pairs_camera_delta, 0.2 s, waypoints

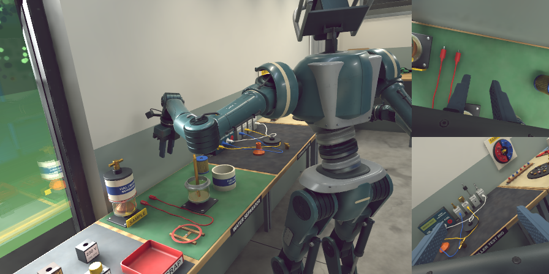R 670 -125 1410, -57 -13 81, 81 9 59, 110. L -151 58 1139, -16 87 47, 59 -30 75, 32. Base. Camera 567, -10 -95 -31

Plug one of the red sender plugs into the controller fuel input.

R: position x=+0 y=+0 z=+0 | L: position x=-35 y=+69 z=-25 rotation rx=+0.6 ry=-3.4 rz=+0.4 | base forward=+0 left=+0 turn_left=+0.0
